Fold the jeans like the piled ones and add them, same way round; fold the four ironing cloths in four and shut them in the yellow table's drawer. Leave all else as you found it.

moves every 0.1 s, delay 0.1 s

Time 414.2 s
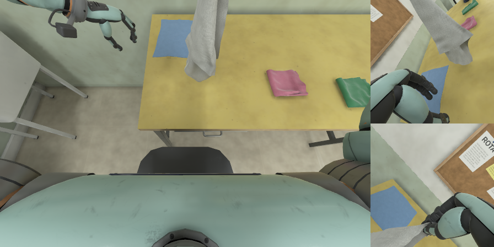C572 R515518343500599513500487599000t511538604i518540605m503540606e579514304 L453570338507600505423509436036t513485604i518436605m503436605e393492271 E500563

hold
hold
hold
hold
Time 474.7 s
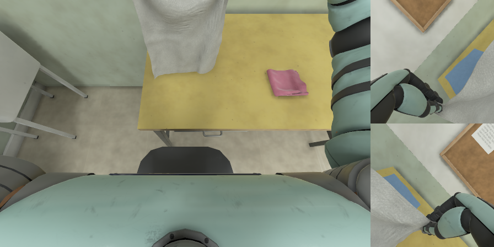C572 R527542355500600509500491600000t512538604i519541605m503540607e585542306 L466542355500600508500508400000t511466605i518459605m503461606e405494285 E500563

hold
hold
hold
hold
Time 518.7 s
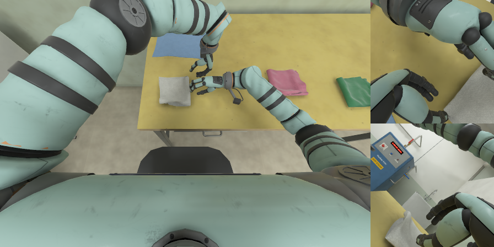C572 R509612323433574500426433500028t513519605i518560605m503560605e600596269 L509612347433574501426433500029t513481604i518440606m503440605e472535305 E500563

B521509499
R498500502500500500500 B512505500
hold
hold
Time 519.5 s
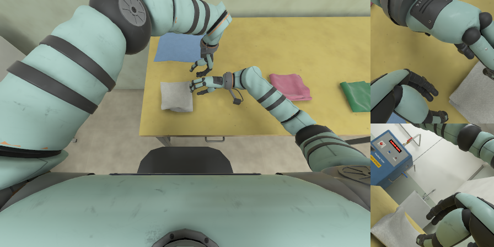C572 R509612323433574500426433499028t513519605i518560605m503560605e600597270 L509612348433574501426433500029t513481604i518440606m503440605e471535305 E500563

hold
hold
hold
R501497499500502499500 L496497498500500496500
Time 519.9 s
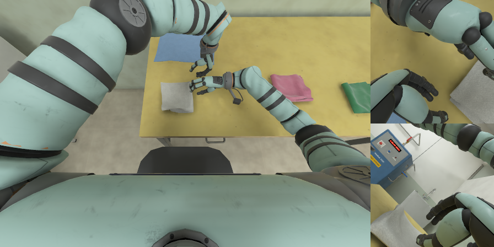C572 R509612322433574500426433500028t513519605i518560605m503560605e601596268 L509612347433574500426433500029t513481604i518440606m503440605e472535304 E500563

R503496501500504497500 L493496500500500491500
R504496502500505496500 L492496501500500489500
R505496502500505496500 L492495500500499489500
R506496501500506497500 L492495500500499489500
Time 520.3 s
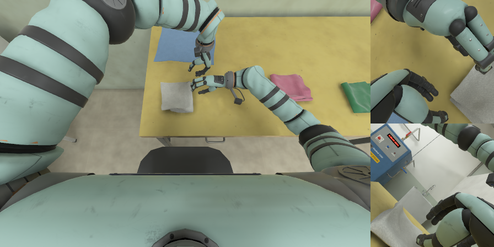C572 R511612323436577503423436503028t513519605i518560605m503560605e603595268 L508612347441581501419441500028t513481604i518440606m503440605e464531306 E500563

R506495502499507496500 L491495501500499488500
R506496503499507495500 L490495501500499487500
R506496504499507496500 L489494501500499487500
R506495505499508496500 L488495502500498487500
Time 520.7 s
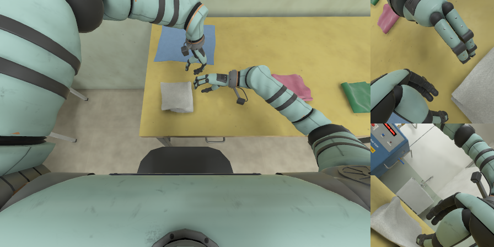C572 R514611325441580509420441512028t513519605i518560605m503560605e607591267 L505610348457590500410457498028t513481604i518440606m503440605e451528309 E500563

R507495506499509495500 L487495503500498487500
R507495507499511494500 L486495504501498486500
R508496508498512494500 L484496504501497486500
R508497509498512494500 L483497505500496488500
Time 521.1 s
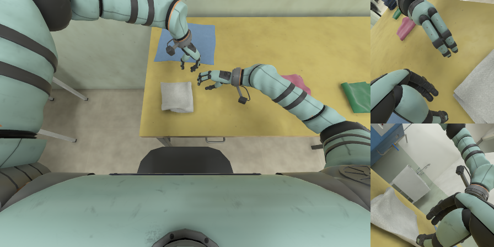C572 R518609328449585515419447525028t513519605i518560605m503560605e612585268 L500609350476597500403476495028t513481604i518440606m503440605e436529310 E500563

R507497511498513494500 L482498506500495489500
R507497512498514494500 L482499506501493490500
R506498513498514494500 L482499506501491492500
R506499515497514495500 L482499506502489492500
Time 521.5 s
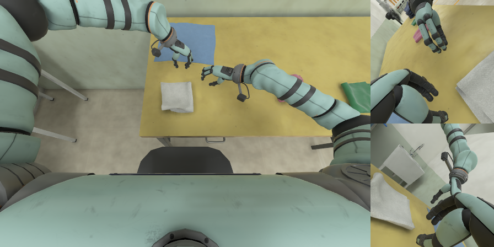C572 R522609334461590521421455542028t513519605i518560605m503560605e615580270 L493609353493600500401493487028t513481604i518440606m503440605e423533309 E500563

R506498516497515495500 L481499507503487493500
R505498516497514495500 L482499507502486494500
R505499516497513496500 L483499507502486494500
R504500516497513497500 L484500508502485495500
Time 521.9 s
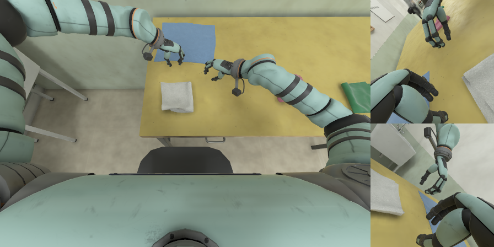C572 R525609341473593524429464560028t513519605i518560605m503560605e611582272 L486609357504600503405504468028t513481604i518440606m503440605e413534306 E500563

R504499515496513497500 L485500508502485496500
R504499515496512497500 L487500508502485496500
R503499516497512497500 L488500507502485496500
R502500516497513497500 L488500508501485497500
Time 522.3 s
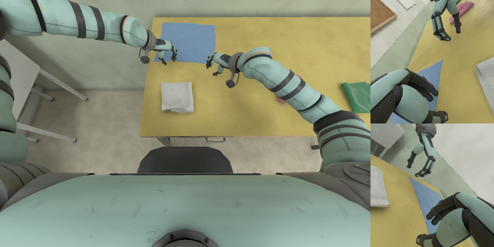C572 R527610349481596522441471575028t513519605i518560605m503560605e607585276 L480610361510599507416512448028t513481604i518440606m503440605e410530304 E500563

R501500516497513497500 L488500509500484498500
R500500516496512497500 L490500510500484499500
R500499515496512498500 L492499510499485500500e524486504
R500499513496512498500 L493499509498485501500e523489503
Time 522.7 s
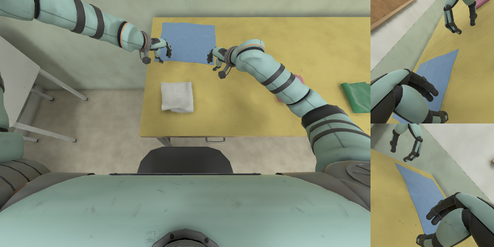C572 R528610356490598519455478587028t513519605i518560605m503560605e600586281 L474610365512599511431516429028t513481604i518440606m503440605e418520305 E500563

R500499512496512498500 L493500508498485502500e525490503
R500499512497512499500 L494500508498486502500e527492503
R500500511497511499500 L494500508498486501500e525495504
R500500511496510499500 L495499508498486501500e521498503
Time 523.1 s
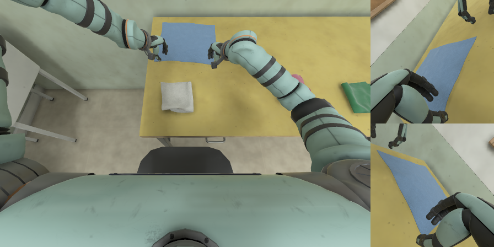C572 R529611362495599515472484595028t513519605i518560605m503560605e593586286 L471611370508599509449512415028t513481604i518440606m503440605e428515306 E500563

R500501511496510499500 L495500509498486502500e517502503
R500501511497510499500 L495502509497487502500e513506503
R500501511497510499500 L495502509497487501500e511507503
R500500511497509499500 L495501509498487501500e510506502
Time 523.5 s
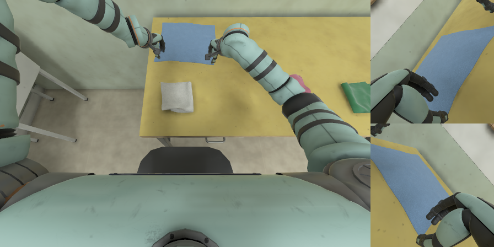C572 R529612368498600509487491599028t513519605i518560605m503560605e587586291 L469612374504600507467508406028t513481604i518440606m503440605e435515307 E500563

R500501512497509500500 L495502509498488502500e510509503
R500503514497509500500 L495503511498488502500e512512504
R500505516497508499500 L495506513498489501500e511517505
R500511518498505499500 L496511515498492501500e504526507
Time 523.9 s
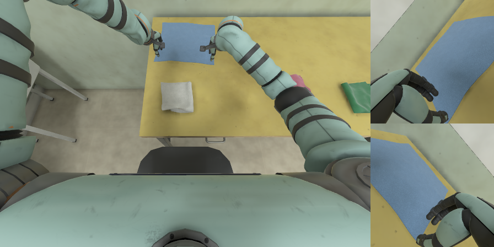C572 R529613374499600504501496600028t513519605i518560605m503560605e580584295 L466613379501600504485504401028t513481604i518440606m503440605e439518308 E500563

R499515519499503500500 L497515516499496500500e496534508
R500520515 L496521513500498500500e492538506
R500520510 L497521509e493536504
R500512504 L498512503
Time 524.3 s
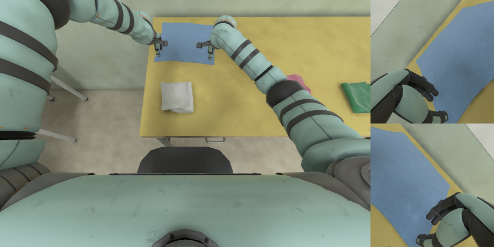C572 R529621382500600501507499600028t513519605i518560605m503560605e573582298 L465621386500600501493501400028t513481604i518440606m503440605e438530310 E500563

hold
L500498497
hold
hold
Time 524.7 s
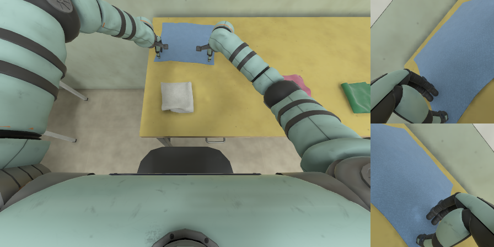C572 R529625383500600501507499600028t513519605i518560605m503560605e572582298 L464624388500600502493502400028t513481604i518440606m503440605e437535311 E500563

L500499498
R500499499 L500500498
R500501499501500500500 L500501498
R500502498 L500501498e496509500
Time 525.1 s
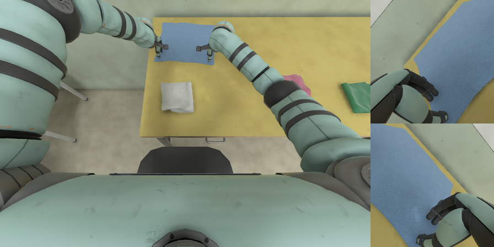C572 R529625383500600501507499600028t513519605i518560605m503560605e572582298 L464625388500600502493502400028t513481604i518440606m503440605e438535311 E500563

R500502498 L500502497501500500500e494509500
R499501499
L500500498
hold
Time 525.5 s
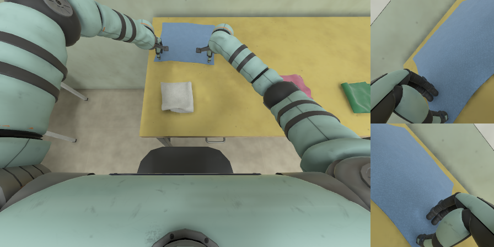C572 R529626383500600502507498600028t513519605i518560605m503560605e572583298 L464626388500600502493502400028t513481604i518440606m503440605e436537311 E500563

hold
hold
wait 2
R501498498 L501498497
hold
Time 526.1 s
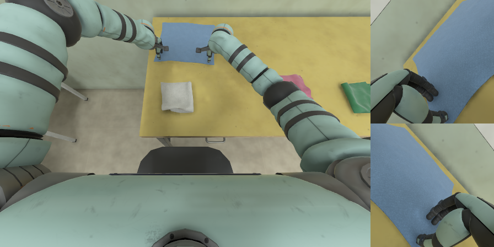C572 R529626383500600502507498600028t513519605i518560605m503560605e572583298 L465626388500600502493502400028t513481604i518440606m503440605e436537311 E500563

hold
hold
R500500499 L500499497
R500501499 L500500497
R500502499 L500501498
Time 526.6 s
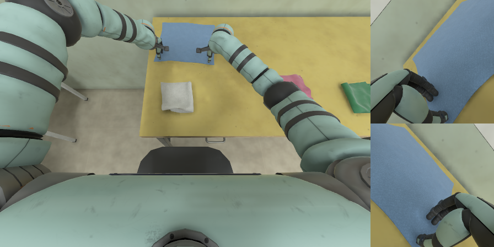C572 R529626383500600502507498600028t513519605i518560605m503560605e572583298 L465626388500600502493502400028t513481604i518440606m503440605e436537311 E500563

R500503499 L500501498
R500503499
hold
R501502499
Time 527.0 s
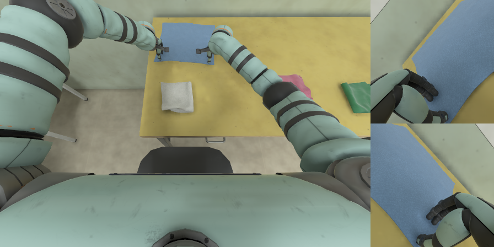C572 R529627383500600502507498600028t512519605i518560605m503560605e571583298 L465627388500600503493503400028t513481604i518440606m503440605e437538311 E500563

R501501499 L500500499
hold
Lt500499500
hold
hold
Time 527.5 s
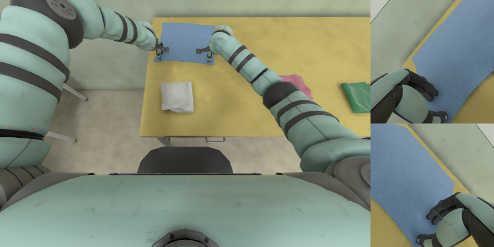C572 R529627383500600502507498600028t513519605i518560605m503560605e571583298 L465627388500600502493502400029t512481604i518440606m503440605e437539311 E500563

R500500497501500499500 L500500496
R501500493 L500500492
R502501490501499500500 L501500488500499499500
R502500489501499500500t500497500 L502500486
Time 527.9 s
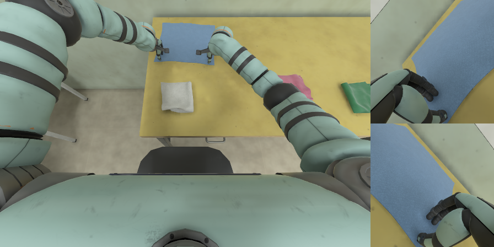C572 R530627382500600502507497600026t513522604i518560605m503560605e572584297 L465627386500600503493503400026t512479604i518440606m503440605e436537311 E500563

R502500487t499496500 L502500484500499500500
R502500486501499500500t499495500 L502500483t501503501
R502500486 L502501482500499500500
R502501486500499500500t500495501 L502501482500499500500t501504501
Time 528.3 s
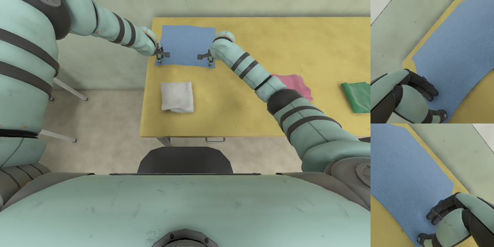C572 R530627377500600504505496600027t513521604i518560605m503560605e576587294 L466627380500600503495503400026t513479604i518440606m503440605e434533311 E500563

R502501485t500496501 L502501482500499500500
R503501485500498499500 L502501481500498500500
R503501485t500496501 L502501481t500505501
R502501485499499500500t499495501 L502501482500499500500t500506500
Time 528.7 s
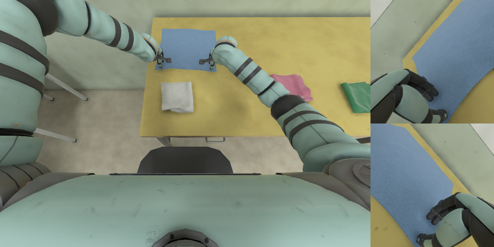C572 R532627371501600504503496600027t513520604i518560605m503560605e581589291 L467627373500600503497503400026t513479604i518440606m503440605e431531310 E500563

R502501485499499500500 L502501482
R502501486500499500500 L502501483500499500500t500506500
R502501486500499500500 L502501484
R502501487500499500500 L502500484500499500500
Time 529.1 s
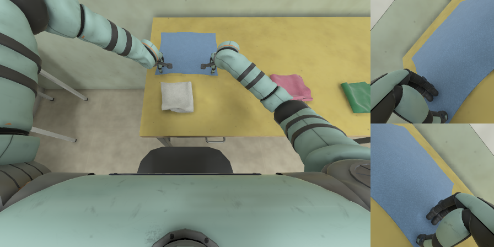C572 R532627365500600503502497600028t513519604i518560605m503560605e584592288 L468627366500600503499503400028t513481604i518440606m503440605e427530309 E500563

R502501488500499500500 L502500486
R502501489500499500500 L502501488500499500500
R501501492 L501501490
Lt500502501
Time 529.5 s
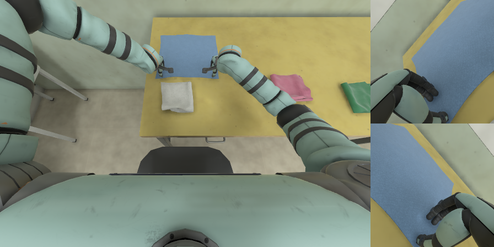C572 R533627361500600503500497600029t513519604i518560605m503560605e587593285 L468627361500600503500503400030t513482604i518440606m503440605e426529309 E500563

R500501498
Lt500502501
hold
R500499499 L500499499t500502501
R501495501 L500495500
R501491502499499500500 L500491502499499499500t500501500e496499499
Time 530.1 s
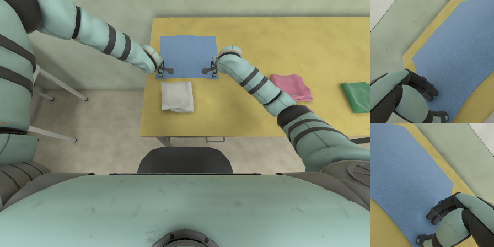C572 R533627360500600503500497600029t513518605i518560605m503560605e587593284 L468627360500600503500503400029t513482605i518440606m503440605e425529309 E500563

R501489501t500501500 L500489502t500499500e495500499
R501490500t500503500 L500491500500500500500t500498499e496500499
R500494500 L500494499
hold
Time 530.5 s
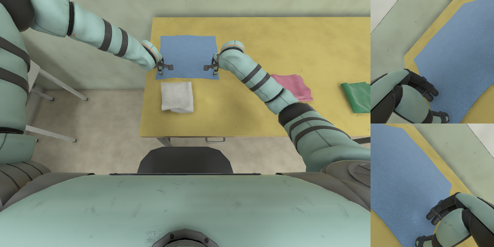C572 R534624361500600502499498600031t512516605i518560605m503560605e587592285 L469624361500600502501502400030t513483605i518440606m503440605e423528308 E500563

Lt500499500
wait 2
L499499499
L499499500
hold
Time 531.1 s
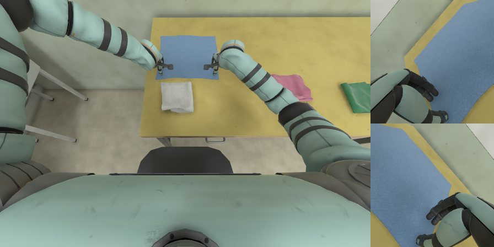C572 R534624361500600502499498600029t512518605i518560605m503560605e587592285 L469624361500600502501502400028t513481605i518440606m503440605e423528308 E500563

hold
L500499499
hold
R500498500t500498500i500502500m500502500 L500498500t500502500i500498500m500498500
R502496506t500493500i500508500m500507500 L500496507t500508500i500492500m500492500
R503495514t500489500i500512500m500511500 L500495514t500512500i500488500m500488500
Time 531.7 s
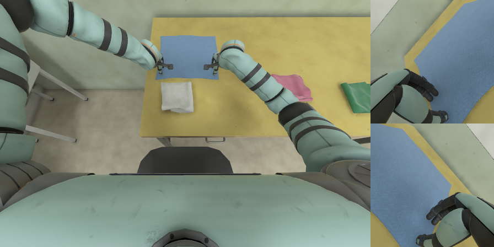C572 R534624361500600502499498600029t512518605i518560605m503560605e587592285 L468624361500600502501502400029t513481605i518440606m503440605e423528308 E500563

R504495519 L500494519
R504494521 L500494522
R504495523 L500496524e505513503
R504496525 L499497525
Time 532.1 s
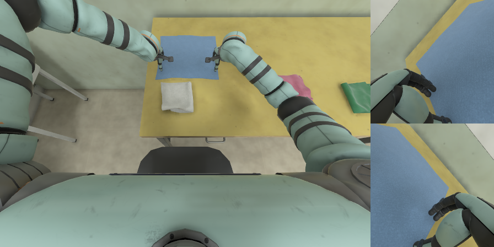C572 R535622369500600502499498600050t512508605i518571605m503571605e585588290 L469622370500600501501501400051t513492605i518429606m503429605e426529309 E500563

R503496525 L499497525
R502497524 L500498525
R500502522 L501502522
R500505521 L500505520
